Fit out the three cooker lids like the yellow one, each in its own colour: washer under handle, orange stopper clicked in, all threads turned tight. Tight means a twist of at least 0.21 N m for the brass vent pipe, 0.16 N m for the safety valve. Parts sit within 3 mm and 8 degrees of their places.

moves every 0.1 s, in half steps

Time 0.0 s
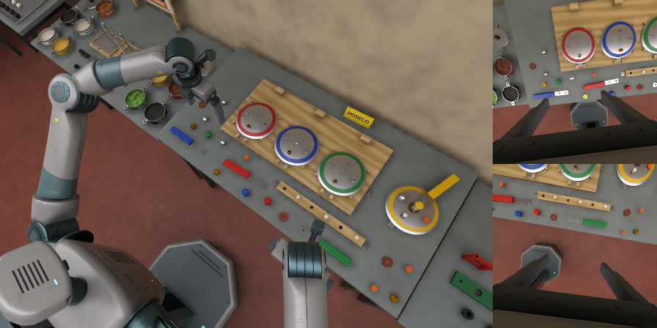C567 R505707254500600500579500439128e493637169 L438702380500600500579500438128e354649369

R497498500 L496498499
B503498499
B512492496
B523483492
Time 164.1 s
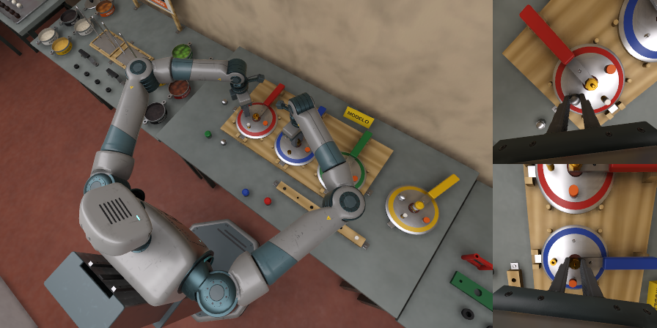C567 R518765376500600500574500568026e542708295 L465767418501600499529499404025e379691416

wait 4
R497494497
hold
hold
hold
R498494499500500500510 L500498497500500500510
L500498497500500500509
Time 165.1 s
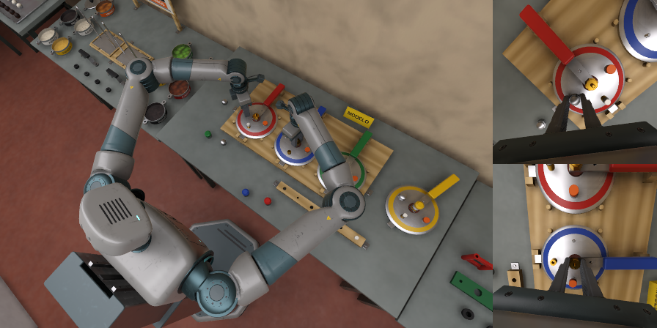C567 R517764376500600500574500568035e541708295 L465767418501600499529499404035e379691416

hold
hold
R500502497500492500500 L498500499500492500500
R500500497500456500500 L498500499500456500500
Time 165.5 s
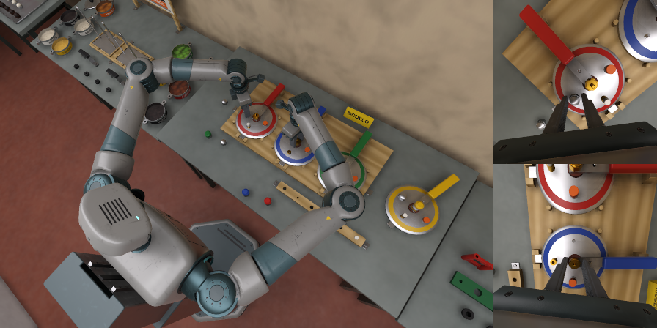C567 R517764376500600500574500568036e541708295 L465767418501600499529499404034e379691416

R500500497500414500500 L498498499500414500500
R498498499500380500500 L500498497500382500500
R498498499500366500500 L500496497500366500500e507492498
R498498499500360500500 L500498497500360500500
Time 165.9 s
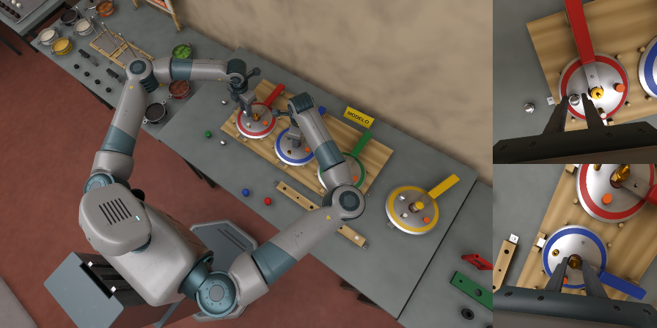C567 R517764376500600500527501596036e541707295 L465767418501600499574499433034e379690416

R500498497500360500500 L500498497500358500500
R500498497500358500500 L498496499500358500500
R500498497500358500500 L498498499500358500500e510492498
R498498499502358501500 L498498499500358500500
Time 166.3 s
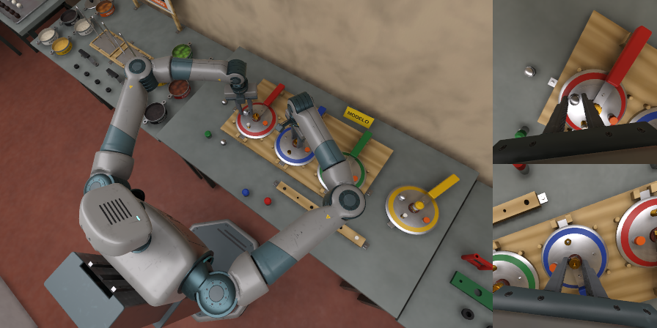C567 R517764376500600499451501587036e541706296 L465767418501600500600499506034e379689416

R498496499502358501500 L498498499500360500500
R500498497502360501500 L498498499500360500500
R500498497500358500500 L498498499500358500500e511488496
R500498497500358500500 L498498499500358500500
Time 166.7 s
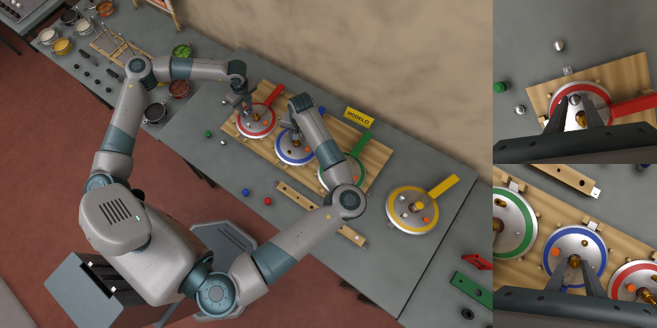C567 R517764376500600500404500527036e542705295 L464767419500600501567499574034e380687416

R498498499500358500500 L498496499500358500500
R498498499500358500500 L500496497500358500500
R498498499500360500500 L500498497500358500500
R498498499500358500500 L500498497500358500500e511490496
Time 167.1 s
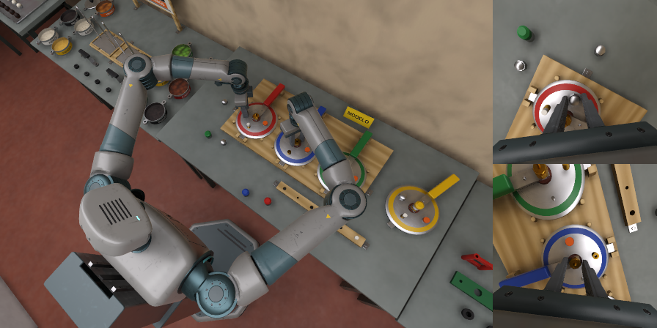C567 R517764376500600500413500451036e542704295 L464767419500600501495499600034e380685415

R500498497502358501500 L498498499500358500500
R500498497502358501500 L498496499502360501500
R500498497500360500500 L500498497502360501500
R500498497500360500500 L500498497502358501500
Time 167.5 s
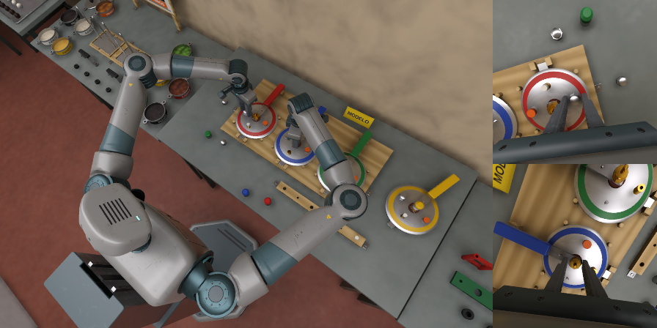C567 R517764376500600500473500404036e542703295 L464767419499600500426499567034e381683415

R500498497500358500500 L500498497500358500500e510486495
R498498499500358500500 L498498499501358498500
R498496499500366500500 L500496497501366498500
R498496499500402500500 L497498497500402500500
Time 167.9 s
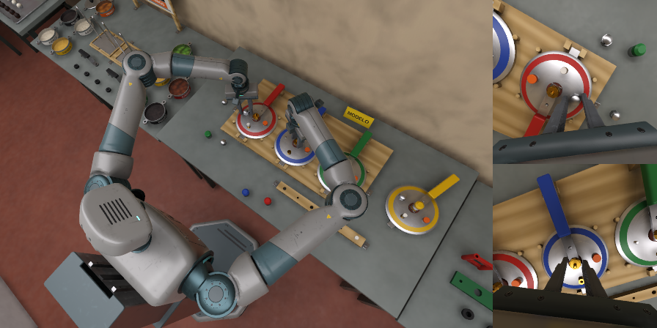C567 R517764376500600500548500412036e542703295 L465767419499600500400499495034e382680414

R500498497500444500500 L498498499500444500500
R500498497 L498498499
hold
hold
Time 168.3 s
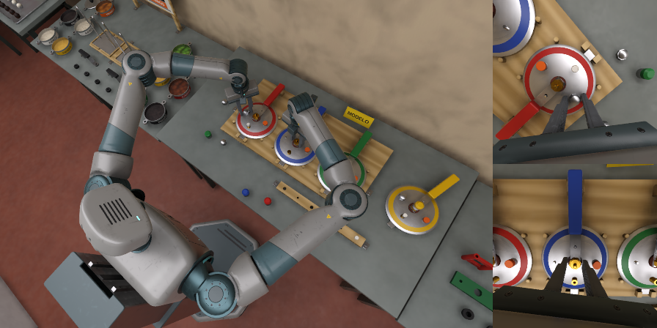C567 R517764376500600500568500427036e542703295 L464767419499600500404499471034e382680414

hold
R498498499500500500464 L500498497500500500466
hold
hold
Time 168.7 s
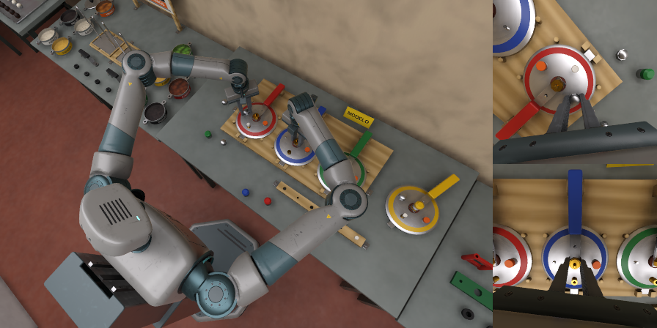C567 R518764376500600500568500427026e542703295 L464767418499600500404499471025e382680414

hold
R498498499500526500500 L498498499500524500500
R498498499500570500500 L498498499500568500500
R498498499500612500500 L498498499500608500500
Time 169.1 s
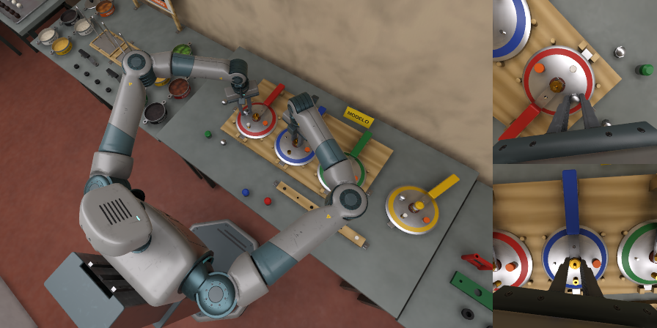C567 R517764376500600500559500419026e542703295 L464767418499600500402499482025e382680414

R498498499500636500500 L498498499500634500500
R498498499500644500500 L498498499500642500500e503518503
R498498499500648500500 L498498499500644500500
R500498497500650500500 L498498499500646500500
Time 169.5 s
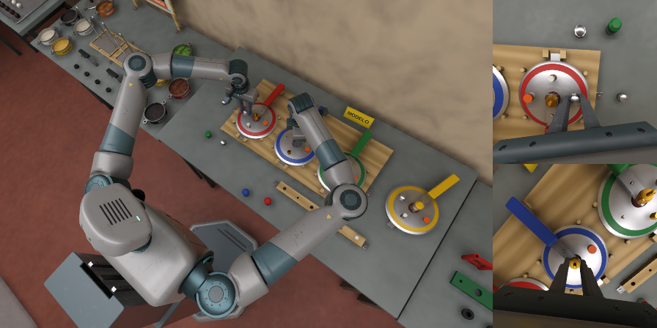C567 R518764376500600500496500400026e542703295 L464767418499600500411499546025e381683415

R500498497500650500500 L498498499500646500500
R500498497500650500500 L498498499500646500500e502512501
R498498499500650500500 L498498499500646500500
R498498499500650500500 L498498499500646500500
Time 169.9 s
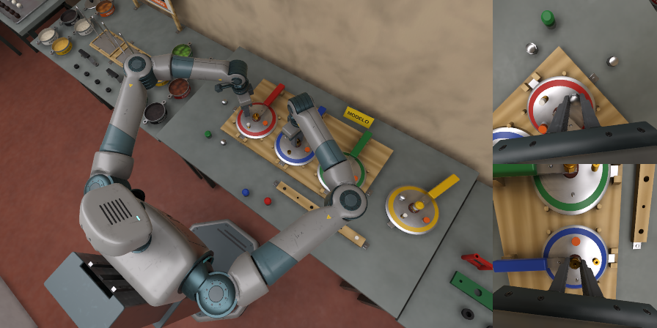C567 R518764376500600500424500435026e542704295 L465767418500600501472499596025e380684415

R498498499500650500500 L498498499500646500500
R498498499500650500500 L498496499500646500500
R498498499500650500500 L498496499500646500500
R498498499500650500500 L500496497500646500500e504512501
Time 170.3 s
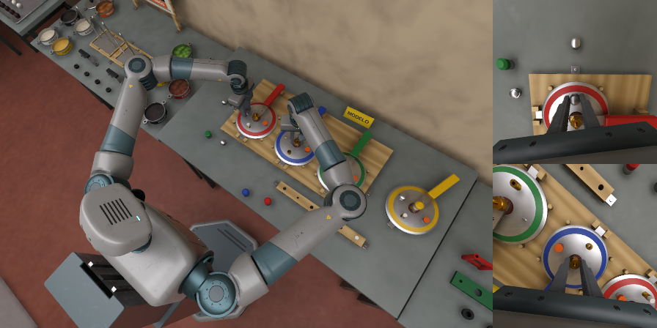C567 R517764376500600500403500523026e542705295 L465767418500600501558499581025e380687416

R498498499500650500500 L500496497500646500500
R500498497500650500500 L500496497500646500500
R500498497500650500500 L500496497500646500500
R500498497500650500500 L500496497500646500500e506510500
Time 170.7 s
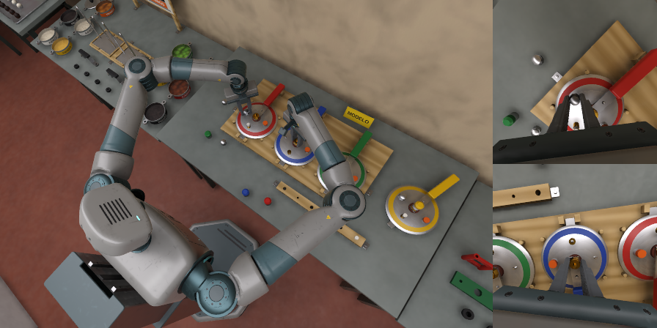C567 R517764376500600500452500587026e542707295 L464767418501600500599499514025e379689416

R497498497500650500500 L500496497500646500500
R497498497500624500500 L500496497500622500500
R497498497500580500500 L500496497500580500500
hold
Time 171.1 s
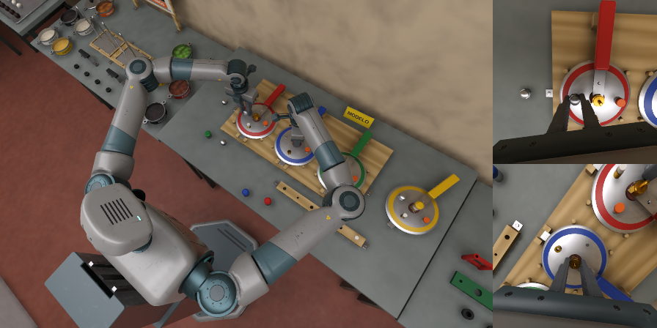C567 R518764376500600500519500598026e541708295 L465767418501600500585499448025e379690416

L496496499
hold
hold
R497498500500498500500 L494496500500498500500
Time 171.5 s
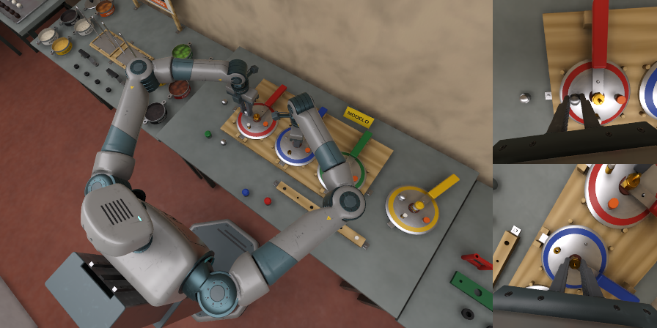C567 R518764376500600500525500597026e541708295 L465767418501600499583499444025e379690416

R497498500500494500500 L494496500500492500500
R497498500500492500500
R496498499500494500510 L496496499500494500500
hold
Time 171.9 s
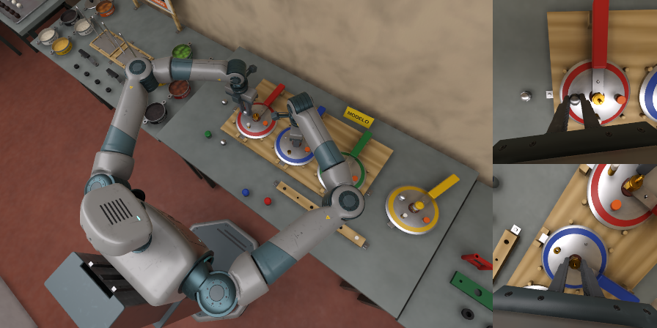C567 R517764376500600500522500598036e541708296 L465767418501600499585499447025e379690416

hold
R500498497
R500492497
R500468497
R500440497500496500500
